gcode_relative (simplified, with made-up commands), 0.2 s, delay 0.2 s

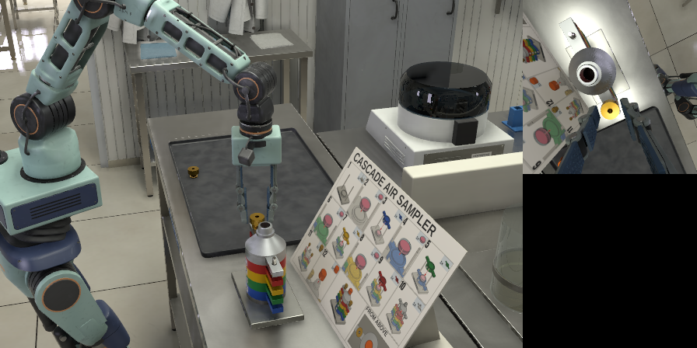R 287 -468 174, 0 1 -100, -84 55 0, 39. Base. Camera -413 -1474 910, 51 72 -47, 81 -58 -1

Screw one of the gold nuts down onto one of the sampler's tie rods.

G91 G1 X0.0 Y0.0 Z0.0 A0.0 B0.1 C0.3 S22.9
